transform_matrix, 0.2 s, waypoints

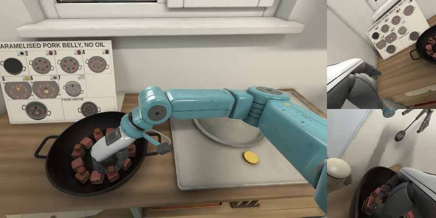R 455 9 48, 2 17 -99, 8 98 17, 6, tips 15 32 124, 16 61 125, 7 45 63. L 410 330 264, 0 0 -100, -100 0 0, 96, tips 15 12 123, 21 -106 124, 4 -106 125. Base. Head -26 42. Camera 218 -36 436, 67 -32 -66, -43 -90 0
right matrix: -0.997 0.081 0.020 0.455 0.083 0.982 0.171 0.009 -0.006 0.172 -0.985 0.048; gripper: 0.006; thumb: 0.015 0.032 0.124; index: 0.016 0.061 0.125; middle: 0.007 0.045 0.063
left matrix: 0.001 -1.000 0.000 0.410 -1.000 -0.001 0.005 0.330 -0.005 0.000 -1.000 0.264; gripper: 0.096; thumb: 0.015 0.012 0.123; index: 0.021 -0.106 0.124; middle: 0.004 -0.106 0.125
base: 0.000 0.000 0.000
head: -0.447 0.725

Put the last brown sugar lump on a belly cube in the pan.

right matrix: -0.997 0.081 0.020 0.455 0.083 0.982 0.171 0.009 -0.006 0.172 -0.985 0.056; gripper: 0.009; thumb: 0.016 0.029 0.124; index: 0.016 0.063 0.125
left matrix: 0.001 -1.000 -0.001 0.410 -1.000 -0.001 0.005 0.330 -0.005 0.001 -1.000 0.264
head: -0.444 0.726
